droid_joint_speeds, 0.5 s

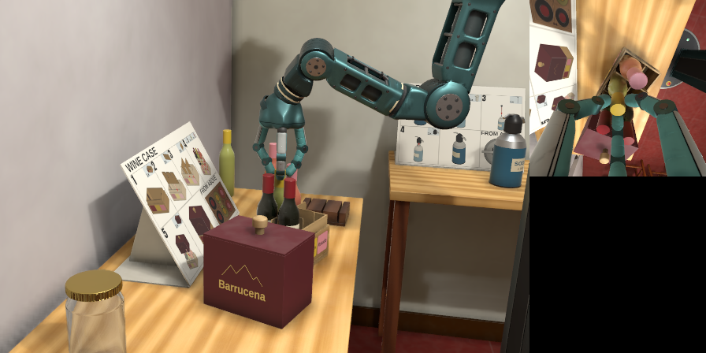R joints -15 5 110 -21 -81 -149, 453 60 200, 0 1 -100, -94 33 0, 25, tips 0 -21 152, 18 11 152, -18 11 152. Torso joints 812. Base. Camera 260 1240 537, 18 -94 -28, -98 -19 2

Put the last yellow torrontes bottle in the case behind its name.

[0.00, 0.06, 0.16, 0.01, -0.20, -0.08, 0.80, 0.000, -0.004, 0.000, 0.003, 0.000, 0.000, -0.001, 0.002, 0.000, 0.000, 0.000, 0.000, 0.000]
